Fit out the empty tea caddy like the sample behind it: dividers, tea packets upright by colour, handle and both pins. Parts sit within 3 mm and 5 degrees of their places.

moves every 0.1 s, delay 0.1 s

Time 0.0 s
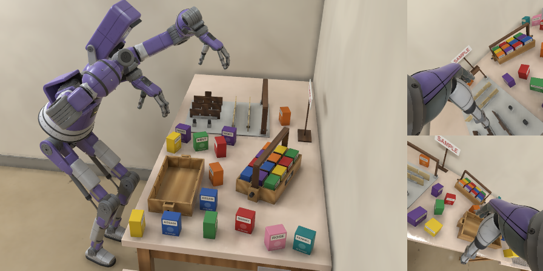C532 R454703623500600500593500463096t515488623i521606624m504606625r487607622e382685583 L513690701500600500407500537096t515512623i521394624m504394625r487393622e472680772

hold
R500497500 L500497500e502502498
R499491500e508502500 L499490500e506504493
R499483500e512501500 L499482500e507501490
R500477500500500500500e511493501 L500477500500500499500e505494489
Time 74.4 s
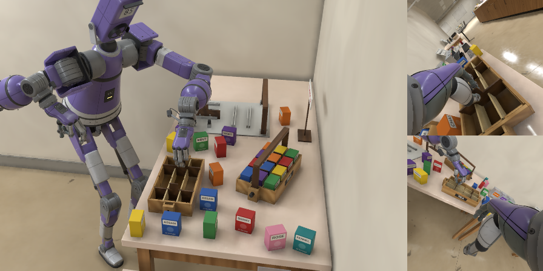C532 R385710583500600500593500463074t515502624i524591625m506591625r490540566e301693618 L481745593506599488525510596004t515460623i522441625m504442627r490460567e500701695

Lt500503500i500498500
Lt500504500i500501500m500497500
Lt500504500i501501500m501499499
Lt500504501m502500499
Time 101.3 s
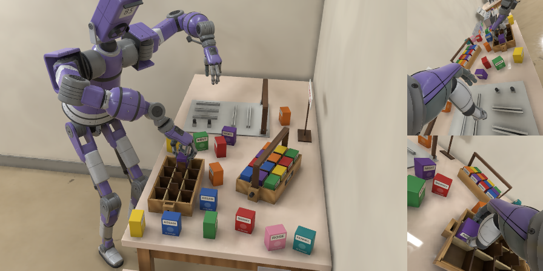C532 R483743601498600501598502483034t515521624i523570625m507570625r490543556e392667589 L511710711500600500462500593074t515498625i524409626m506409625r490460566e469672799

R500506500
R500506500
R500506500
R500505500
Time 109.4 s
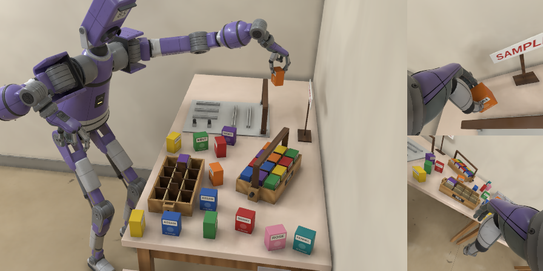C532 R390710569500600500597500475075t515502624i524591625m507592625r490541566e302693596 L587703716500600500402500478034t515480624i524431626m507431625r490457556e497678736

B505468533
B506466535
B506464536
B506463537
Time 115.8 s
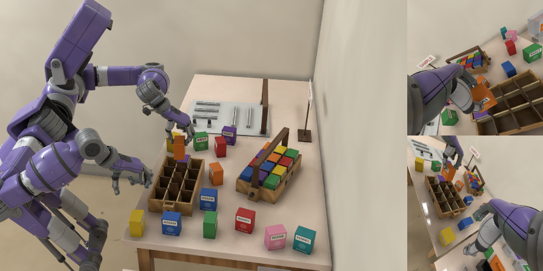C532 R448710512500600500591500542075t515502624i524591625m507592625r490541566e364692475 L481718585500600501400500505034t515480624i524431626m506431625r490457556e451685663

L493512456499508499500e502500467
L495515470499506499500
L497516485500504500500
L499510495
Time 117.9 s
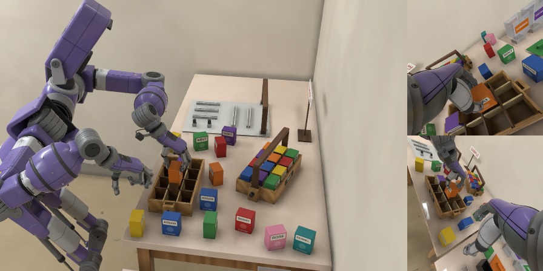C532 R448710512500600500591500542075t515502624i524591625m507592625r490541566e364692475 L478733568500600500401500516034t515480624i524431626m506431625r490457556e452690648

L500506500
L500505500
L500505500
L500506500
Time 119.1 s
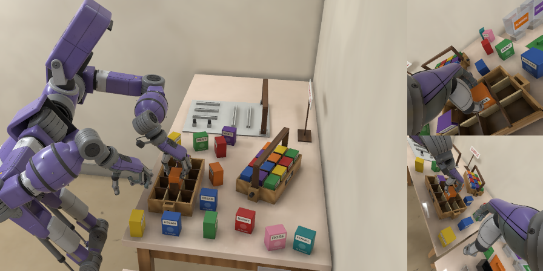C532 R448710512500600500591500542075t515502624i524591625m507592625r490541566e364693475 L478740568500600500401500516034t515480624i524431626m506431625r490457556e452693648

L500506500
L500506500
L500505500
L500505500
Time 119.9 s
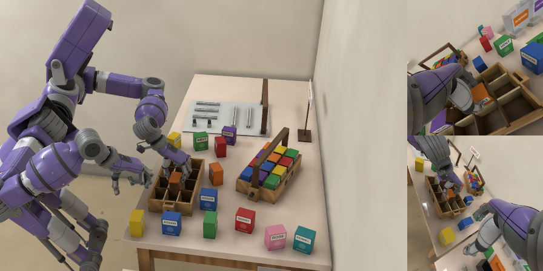C532 R448710512500600500591500542075t515502624i524591625m507592625r490541566e364693475 L478745568500600500401500516034t515480624i524431626m506431625r490457556e451696648

L500506500
L500506500
L500504500
hold
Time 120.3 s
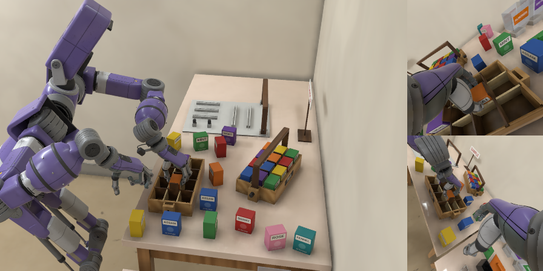C532 R448710512500600500591500542075t515502624i524591625m507592625r490541566e364693475 L478747568500600500401500516034t515480624i524431626m506431625r490457556e451698648

L500500500
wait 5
L500501500t500490499i500505499m500505499
Lt501500500i500501500m500501500
Lt500501500i500499500m500499500
Lt500501500i500498500m500498500
L499500500t500501500i500498500m500498500
L499497500t500502500i500497500m500497500
L500488500t500507500i500490500m500490500r500501504
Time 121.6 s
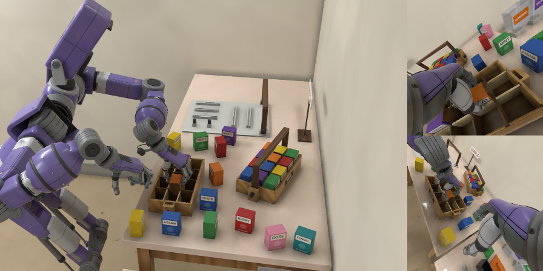C532 R448710512500600500591500542075t515502624i524591625m507592625r490541566e364693475 L478747568500600500401500516039t515483624i524428626m506428626r490457556e451698648

L502479503t500512500i500486500m500486500r500502506
L507477512t500516500i500483500m500483500r500502508
L514481524500501500500t500517500i500483500m500482500
L521487536500502501500t500514500i500485500m500485500r500501504
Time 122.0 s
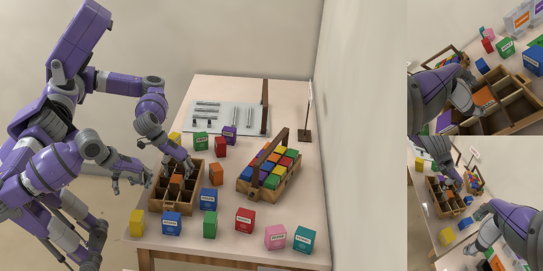C532 R448710512500600500591500542075t515502624i524591625m507592625r490541566e364693475 L479740570500600500401500516064t515494625i524415626m506415626r490459561e451695650

L526490545500502501500i500491499e495491543
L527494548500503500500e492492545
L528496549r500500501e489495543
L529497549500502500500t500499500i500499500e487498540
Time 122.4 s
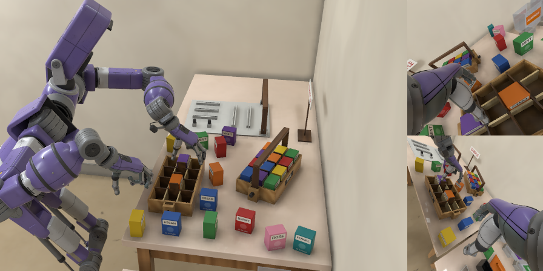C532 R448710512500600500591499542075t515502624i524591625m507592625r490541566e364693475 L489736588500600500402500520092t515508624i524401625m506400626r490460565e449691667

L528498549500502500500e486497536
L528499550500502500500
L528499548500502500500
L528500549500503500500
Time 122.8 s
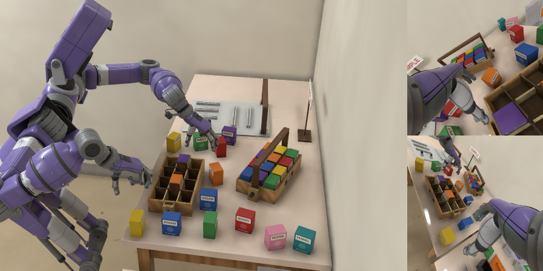C532 R448710512500600500591499542075t515502624i524591625m507592625r490541566e364693475 L501735609500600500403500523092t515506625i524399625m506400626r490460566e443690683

L528500549
L528501548500502500500
L528502548500502500500e492497513
L528503548500502499500e494497510
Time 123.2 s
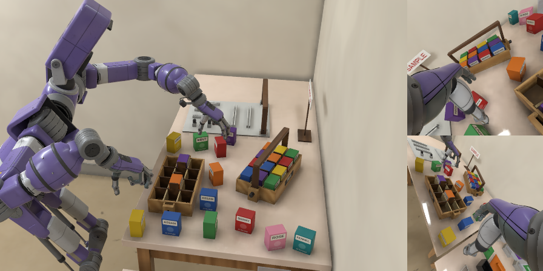C532 R448710512500600500591500542075t515502624i524591625m507592625r490541566e364693475 L515735633499600500404499527092t515506624i524399625m506400626r490460566e437690693

L528503548500502499500
L527506548500502500500
L524511543500502500500
L517514529500502499500
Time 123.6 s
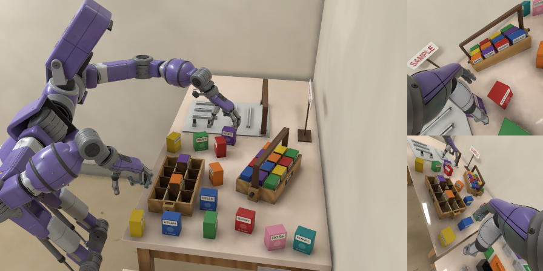C532 R448710512500600500591500542075t515502624i524591625m507592625r490541566e364693475 L526737654499600500405499530092t515506624i524399625m506400626r490460566e437691694

L509516516
L504510506
L501504502
hold
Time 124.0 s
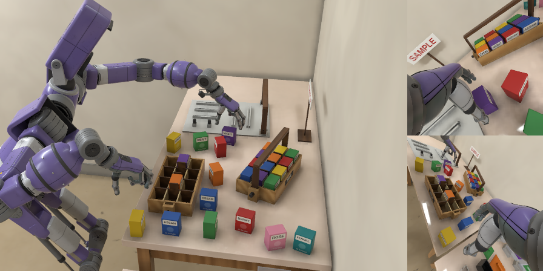C532 R448710512500600500591500542075t515502624i524591625m507592625r490541566e364693475 L530742660500600500405500531092t515506624i524399625m506400626r490460566e437693693

hold
L500507499t500495500i500506500m500505500
L501513499t500489500i500511500m500510500
L501516499t500489500i500512500m500511500
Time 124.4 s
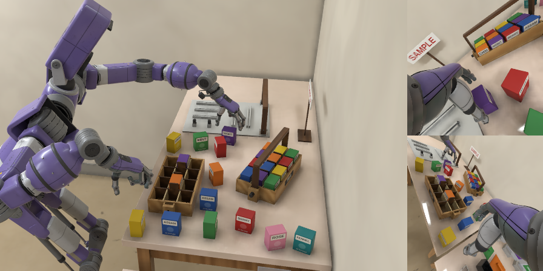C532 R448710512500600500591500542075t515502624i524591625m507592625r490541566e364693475 L530744660500600500405500531086t515504625i524403626m506402626r490460566e437694693

L500514500t500490500i500511500m500511500
L499510500t500489500i500512500m500512500
Lt500489500i500510500m500511500
L500501500t500496500i500501500m500502499
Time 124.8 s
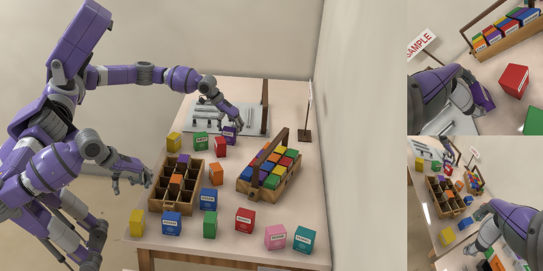C532 R448710512500600500591500542075t515502624i524591625m507592625r490541566e364693475 L530749660500600500405500531058t515490625i524418626m506417626r490460566e437696692

Lt500490499i499503500m500503499r500500498
Lt501482498i499507499m500506498r500500497
Lt501481497i499509499m500509498
Lt501480497i499512499m500512498r500500497
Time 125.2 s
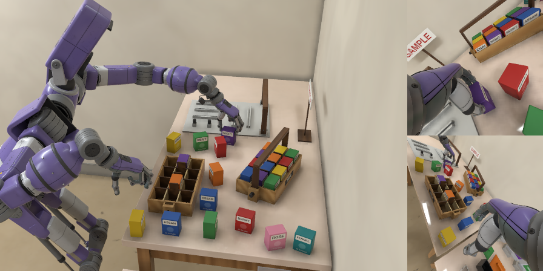C532 R448710512500600500591500542075t515502624i524591625m507592625r490541566e364693475 L530749660500600500405500531053t515486624i524419625m506418625r490460563e437697692

Li499512499r500500497
L500497500500501500500
L500485499500504500500t501480497r500500497
L499470497500508500500e503485501
L496459490500513500500r500499497e503479501
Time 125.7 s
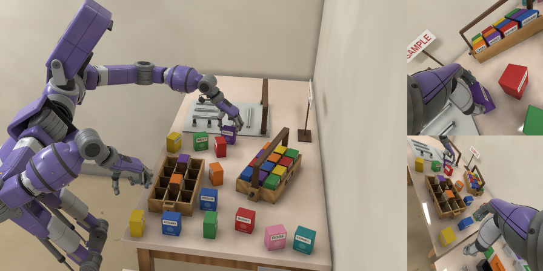C532 R448710512500600500591500542075t515502624i524591625m507592625r490541566e364693475 L530747660500600500406500534052t515487624i523420626m506420625r490460560e437696692

L492455481500517501500
L487460472500518501500
L484465464500518500500r500499499
L481474459500518500500
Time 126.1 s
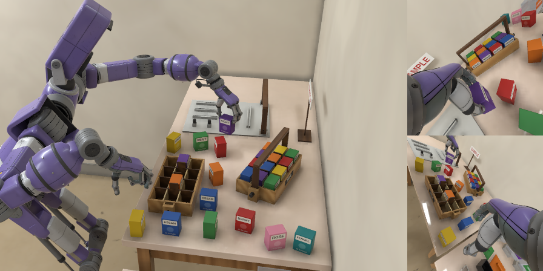C532 R448710512500600500591500542075t515502624i524591625m507592625r490541566e364693475 L527729652500600500416500554052t515487625i523420626m506420625r490459557e439688692

L480480454500518500500
L479487452500518501500r500499499
L479491453500518501500e508496486
L479494451500519500500e509497484
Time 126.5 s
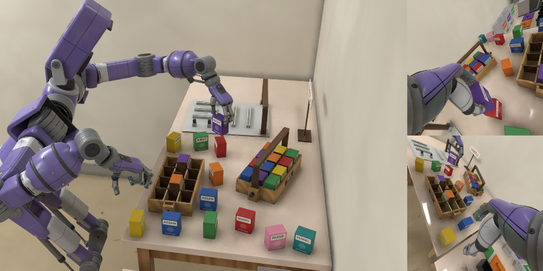C532 R448710512500600500591500542075t515502624i524591625m507592625r490541566e364693475 L518720633500600501433500574052t515487625i523420626m506420625r490458557e441686688

L479497451499518500500e510499482
L478500451499518501500
L478501452500518501500
L478503452500518500500
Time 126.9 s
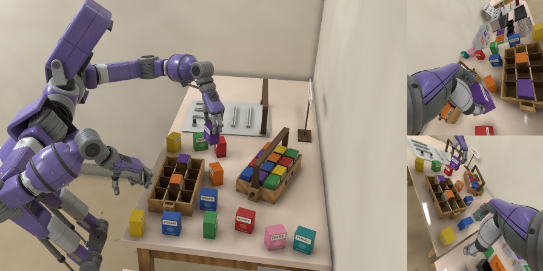C532 R448710512500600500591500542075t515502624i524591625m507592625r490541566e364693475 L509718612500600500456500590052t515487625i523420626m506420625r490457556e445685680

L479504452500518500500
L479505452500518500500
L478507451499518500500e509502466
L478509452499518500500
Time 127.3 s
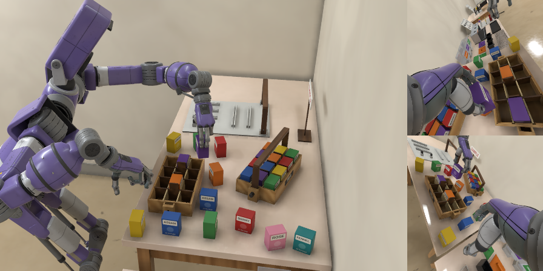C532 R448710512500600500591500542075t515502624i524591625m507592625r490541566e364693475 L499720588500600500486500599052t515487625i523420626m506420625r490457556e451687664

L479510454500518500500
L482514460500516500500
L486517467500513500500
L492519482500508500500
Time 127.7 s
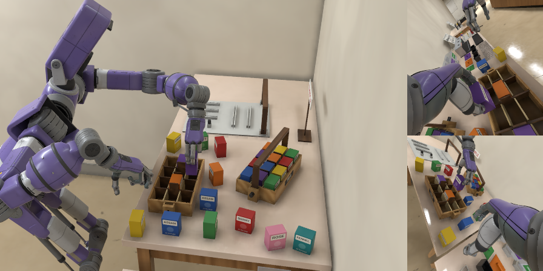C532 R448710512500600500591500542075t515502624i524591625m507592625r490541566e364693475 L491725571500600500509500600052t515487625i523420626m506420625r490457556e452689652

L497520493500504500500
L500513500
hold
hold
